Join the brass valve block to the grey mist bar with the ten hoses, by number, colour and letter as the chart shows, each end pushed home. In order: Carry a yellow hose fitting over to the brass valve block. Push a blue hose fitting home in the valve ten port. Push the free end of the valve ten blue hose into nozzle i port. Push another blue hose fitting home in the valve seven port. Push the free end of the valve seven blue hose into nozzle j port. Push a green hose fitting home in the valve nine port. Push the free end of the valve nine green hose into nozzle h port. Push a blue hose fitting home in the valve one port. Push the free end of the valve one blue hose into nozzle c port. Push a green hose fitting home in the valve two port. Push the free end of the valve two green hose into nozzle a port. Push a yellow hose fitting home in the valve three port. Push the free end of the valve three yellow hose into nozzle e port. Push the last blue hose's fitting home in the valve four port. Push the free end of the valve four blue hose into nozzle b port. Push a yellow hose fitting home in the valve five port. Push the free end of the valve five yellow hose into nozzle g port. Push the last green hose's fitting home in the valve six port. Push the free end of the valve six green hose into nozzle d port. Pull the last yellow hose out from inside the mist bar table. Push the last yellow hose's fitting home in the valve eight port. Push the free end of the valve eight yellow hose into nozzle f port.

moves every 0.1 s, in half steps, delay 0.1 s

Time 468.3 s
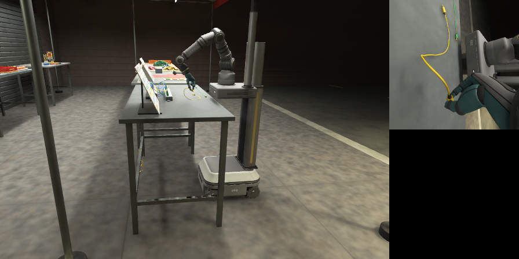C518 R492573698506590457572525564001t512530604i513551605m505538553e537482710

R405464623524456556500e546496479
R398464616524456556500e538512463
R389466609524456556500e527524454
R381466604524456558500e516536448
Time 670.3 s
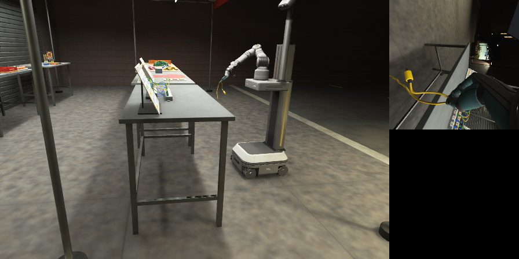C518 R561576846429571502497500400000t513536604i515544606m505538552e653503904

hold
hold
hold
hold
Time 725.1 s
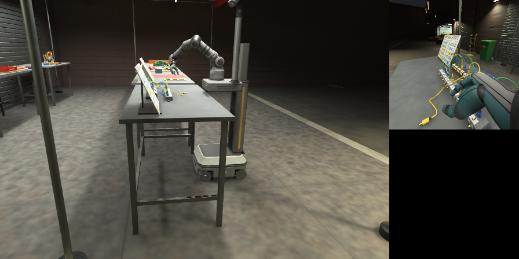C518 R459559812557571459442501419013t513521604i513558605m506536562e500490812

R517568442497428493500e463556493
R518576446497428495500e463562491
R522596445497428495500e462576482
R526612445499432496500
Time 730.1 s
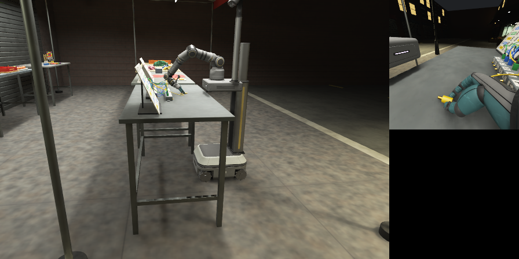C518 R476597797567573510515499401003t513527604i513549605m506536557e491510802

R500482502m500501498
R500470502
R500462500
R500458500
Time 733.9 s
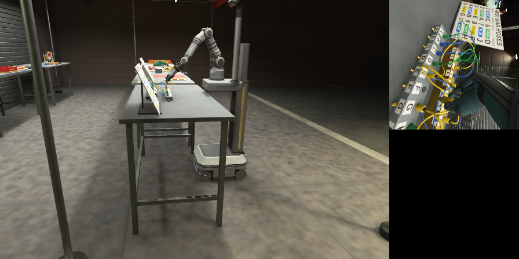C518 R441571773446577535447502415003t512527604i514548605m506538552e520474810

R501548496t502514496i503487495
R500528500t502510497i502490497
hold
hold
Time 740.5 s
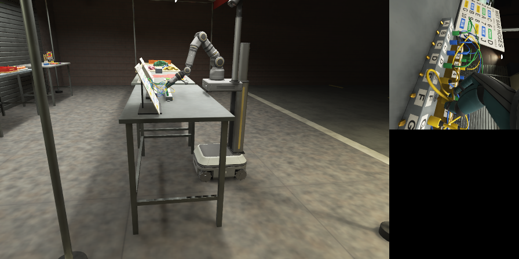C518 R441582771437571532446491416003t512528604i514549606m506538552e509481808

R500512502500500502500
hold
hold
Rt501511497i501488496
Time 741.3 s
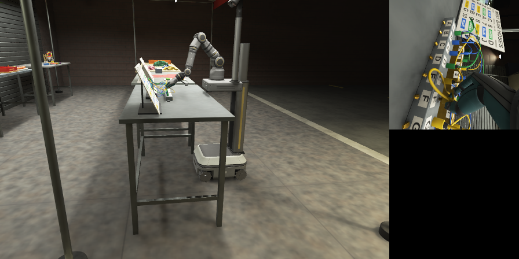C518 R441584771436570532446490416003t512528604i513549606m506538552e508483807

R500504502t503521492i503478490
R500510502
R499512504
R499514504
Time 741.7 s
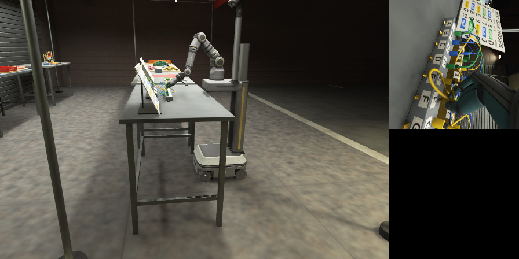C518 R441584771436570532446489416001t511529604i515548606m506538552e508483807

hold
R499510506
hold
R499508506
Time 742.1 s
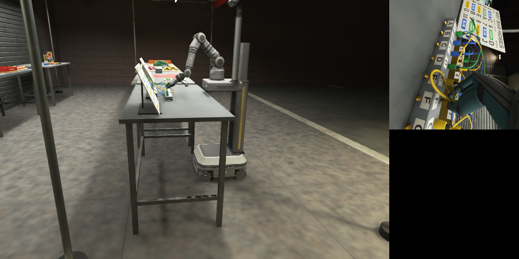C518 R441585771436570532447489416000t508531603i516548606m506538552e507484807

Rt505509496i501490495
Rt505503500i499497499
Rt505500501i499500500
Ri500499500
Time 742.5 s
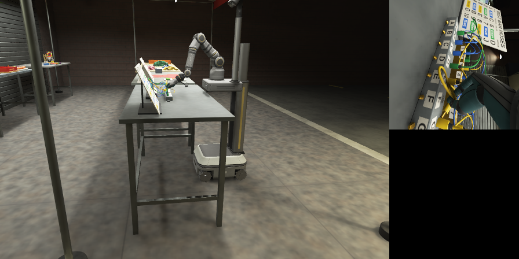C518 R441586771437570532446490416000t507538601i515538602m506538552e506484807

R500494502t506504499i500497499
R502490502t506507498i501494498
R504478503t505500502i499502501m499498510
R508468501
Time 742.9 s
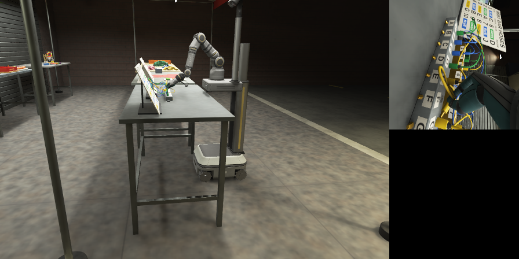C518 R441586771436570532446490416000t507536602i515538603m506538552e507484807

R512460502t505501502i499501501
R516456500t505504501i500500501
R518456499t505505501i500498500
R516468500t505505500i500499500
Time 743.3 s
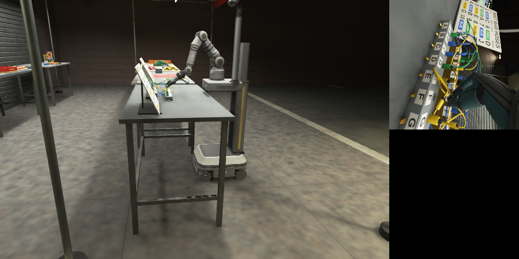C518 R443581771436570532446490416000t508536604i514542605m505536562e511480808

Rt506511496i502490496m500500499
R504492501t507520493i504482492m500500497
Rt507524490i504478488
Rt508523490m500500497
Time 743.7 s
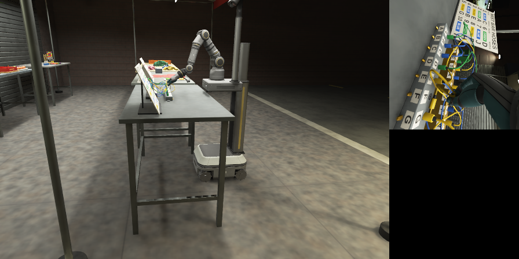C518 R445577771437570532446490416000t507539604i515538604m505537560e514477809

hold
R500500502t508519492i503488493m500500497
hold
Ri502489493m501500498
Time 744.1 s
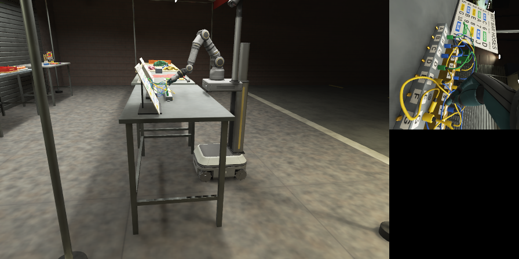C518 R445577771436570532446490416000t506544603i516531601m505539559e514477809

Rm501500498
Rt507494502i498511505m500498499
Rm500497501
hold
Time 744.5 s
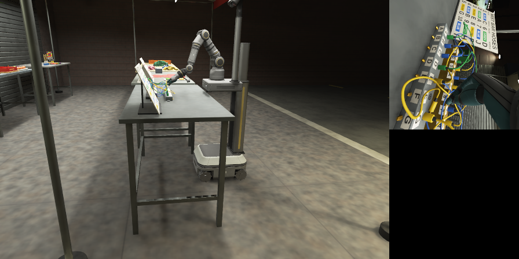C518 R445577771437570532446490416000t507542603i516534602m505539559e514477809

Rt507502499i500501500m500498501
Rt506499500i500504502m500499499
R498498502t505498500
R498488502t505494501i500509503m500499500
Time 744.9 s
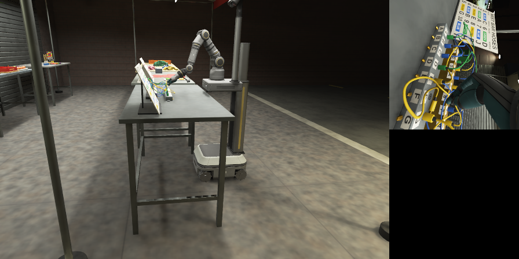C518 R445577771437570532446490416000t507542602i516534602m505537559e514477809

R493478503500502500500t504486502i499516504m500500502
R483470506500514498500t504480502i500522503m500499503
R473470506499528494500t504481502i499523503m500500503
R469476504499546492500i499513500
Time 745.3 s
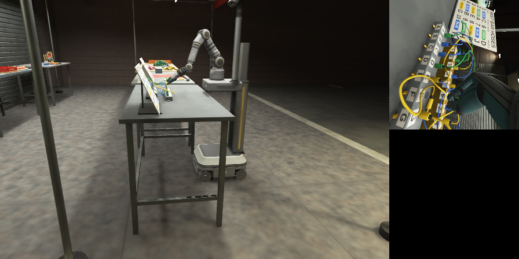C518 R444574772438570534444490418001t510529603i515549607m505536561e516476810

R473488502497560490500
R480498501500568488500i499501499
R484506500500572486500t501500500
R486510500500574484500i499500500
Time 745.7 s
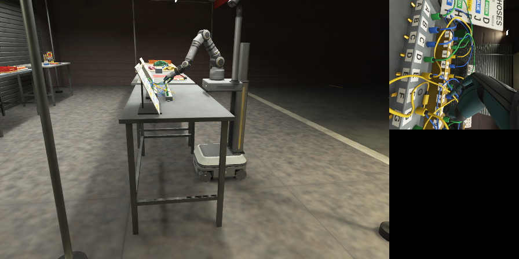C518 R440572772454574550422493438014t511521604i514558606m505536562e516477805

R488514500498572484500t501500501i498500500
R488522502498560488500t501500501
R487532504499544492500
R489534504
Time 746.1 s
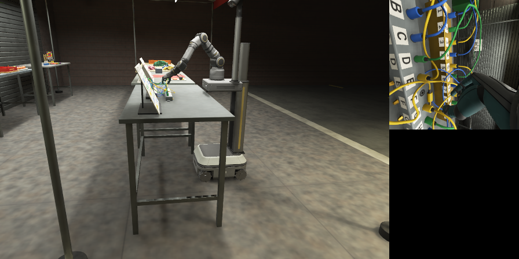C518 R438574773478576561406498467014t512521604i513558606m505536562e511484799

R491532505500512498500
hold
hold
R498504502
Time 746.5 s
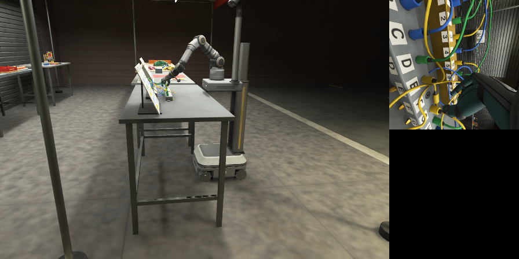C518 R437579773486576563402501478014t513521605i512558606m505536562e507489797

hold
hold
hold
R496508501500506500500
R494518501498514500500
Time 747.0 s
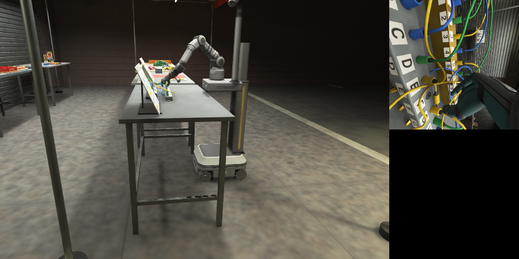C518 R437579773486576563402500478014t513521605i512558606m505536562e507489796

R492532503498524500500
R489538504498530500500
R491540507498526500500
R493534507500518500500
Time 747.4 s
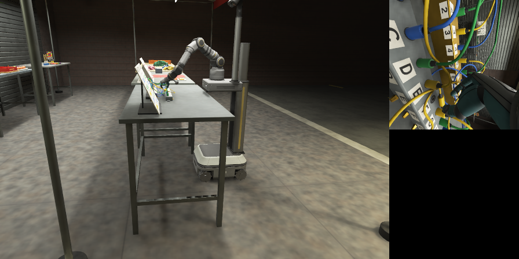C518 R436583773492577563401500487014t513521605i512558606m505536562e505494794

R497528508
R499520506
hold
hold
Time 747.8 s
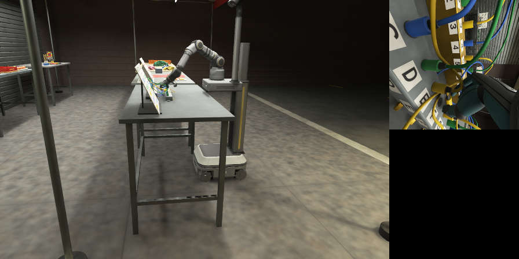C518 R436588774497577564400500495014t513521605i512558606m505536562e502498792

R500502502
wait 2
Rt500506500i500494500
hold
Ri501493500
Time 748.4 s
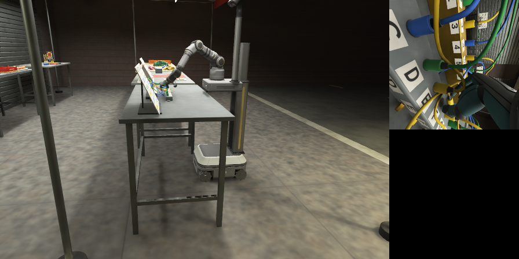C518 R436588774497577564400500495012t512522605i512557606m505536562e502499792

Rt501505500i501493500
Rt501505500i501494500
Rt501502499i500497499
Rt501509498i501490497m500500499
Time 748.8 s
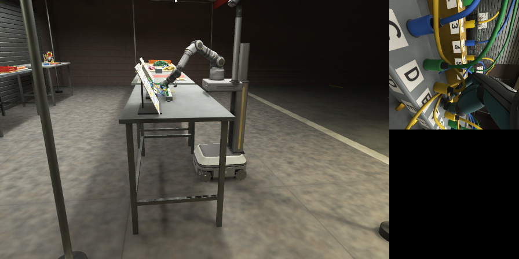C518 R436589774497577564400500495004t512526605i513550606m505536562e502499792

Rt502515495i503484494m500500497
R500500502t502512497i502488496
Rt501510497i501490497m500500497
Ri501490497m500500497
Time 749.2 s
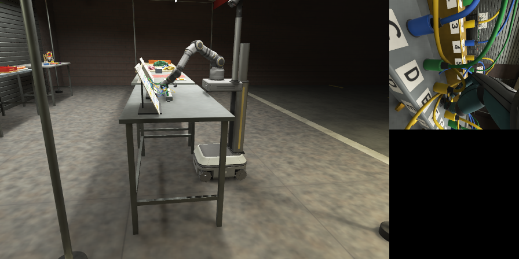C518 R436589774497577564400500495003t512527605i514548606m505536560e502499792

hold
Rm500500497
R500496502
R500488502
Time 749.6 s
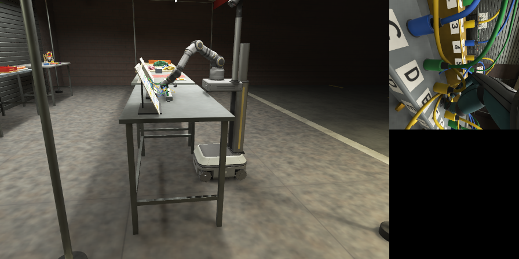C518 R436589774497577564400500495003t512527605i514549606m505537557e502499792

R500476502m500500498
R500464502
R498458502
R498462502
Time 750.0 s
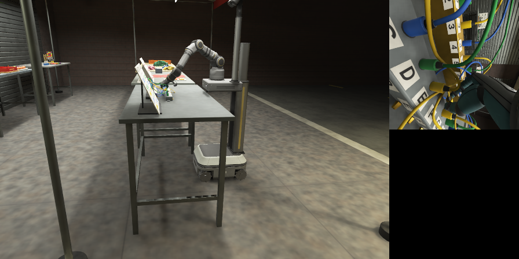C518 R436586774497577564400500495003t512527605i514549606m505537555e503497793

R500474502
R500486502
hold
hold
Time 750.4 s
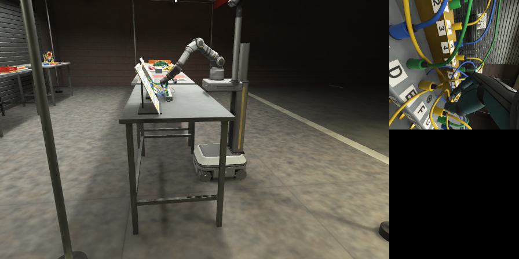C518 R436581774497577564400500495003t512527605i514549606m505537554e504495794

hold
R500488502t502511497i502488496m500501499
R500474502498502500500t502512497
R502444502493508505500m500501499
R502422502486516512500
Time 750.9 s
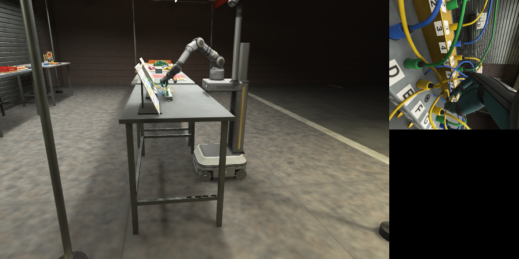C518 R436580774497577564400500495003t512527605i514548606m505537554e504494794

R502418502476526523500m500500499
R501428504469534532500
R503442505465540535500
R503452505462544537500
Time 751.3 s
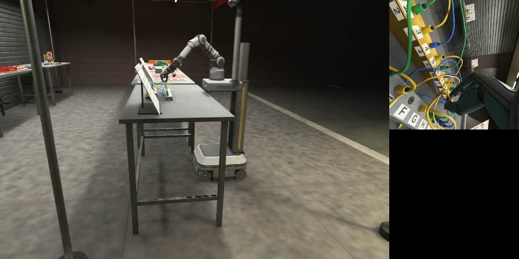C518 R436568774496584554401489509003t512527605i514549606m505538553e508488797

R503456505462544539500
R503458505462544539500
R505458505462544539500
R507458505462544539500
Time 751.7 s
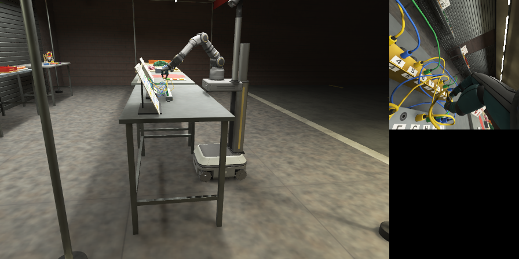C518 R436562774489592538410474535003t512527605i514549606m505538553e512484798

R510460503462544539500e517484509
R512464502462544539500
R516480498462546539500
R519498497462546539500
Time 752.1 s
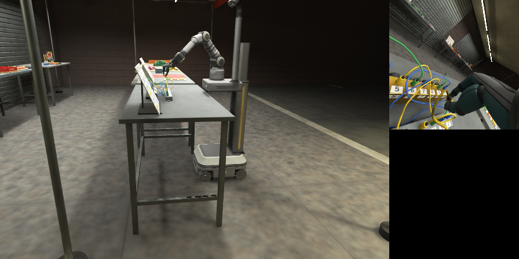C518 R437556774477595522427468560003t512527605i514549606m505538553e515481799

R519518497462546539500
R516530498462544539500
R512536502462544539500
R510538501462542539500
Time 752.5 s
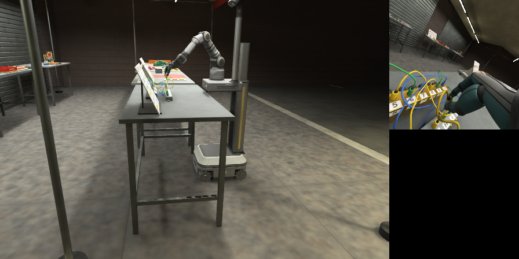C518 R439557773463592512448469580003t512527605i514549606m505538553e516481798

R506536503465540535500
R506536503469538532500e498518473
R505538505472534526500e529520442
R505534505476530525500e566526411
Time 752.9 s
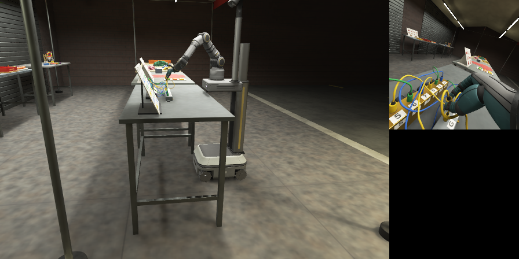C518 R440564773446584504475480595003t512527605i514549606m505538553e515483795

R504526501476526523500e588534396
R502516498478526525500t503514496i501487495e591544400
R500520498474528527500t504516495i502484494e587562402
R500534500471534532500t503518494i502482493e585590399
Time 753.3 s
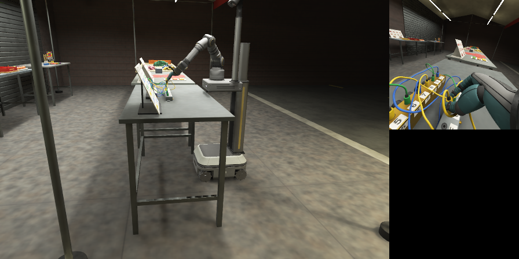C518 R441569773438578503491489599003t512528605i514548606m505538553e526488781

R500546498471532532500t503520493i503481492e574602410
R498552498478524525500t504522491i503479490e553598431
R498550498t503523491i504477490e531578456
R498542502e516556474
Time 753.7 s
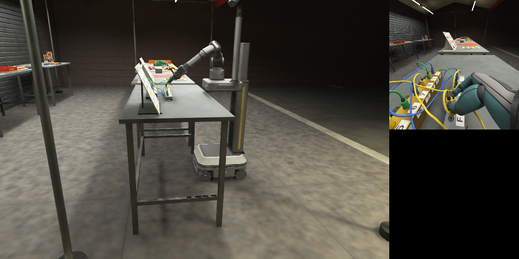C518 R441576772427568503507503600002t512528605i513548606m505538553e537502767

R500530502t502517494i503483493
R500516502t502512497i501488496
R500508502
R500504502500500500500
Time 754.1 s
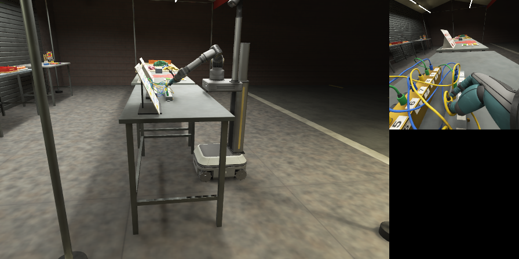C518 R441580772426567503508505600002t510528605i515548606m505538553e539509764

Rt503513496i501487495
R500500502
hold
R500502502496500501500
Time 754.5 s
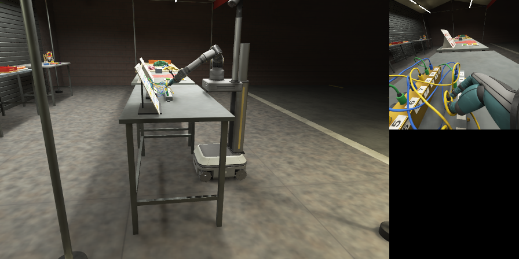C518 R441581772426567503508504600003t510528605i513548606m505538553e539509764

R502508502493500507500e513510494
R502514502491500509500e518520490
R502516502e518526488
R500514502e514526490
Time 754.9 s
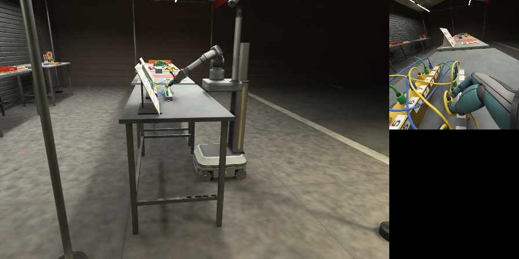C518 R441582772424565501508508599003t510528605i513548606m505538553e540510763

R500512502e509524491
R500510502
hold
hold
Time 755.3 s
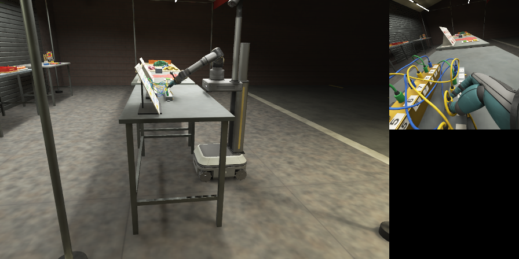C518 R441584772423564500508509599003t511528605i513548606m505538553e542514762

hold
Rt503515495i503485495
Rt503517495i503483494
Rt503519493i503481492
R498502502t502514496i501486495
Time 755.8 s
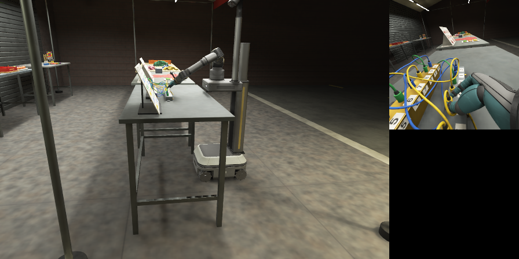C518 R441584772423564500508509599003t511528605i514548606m505538553e542514762

R498506500t502516495i501484494
R498508500t502513496i500487495e503514496
R498512498t503515495i503485494e505520495
Rt503517494i503483493e505520495
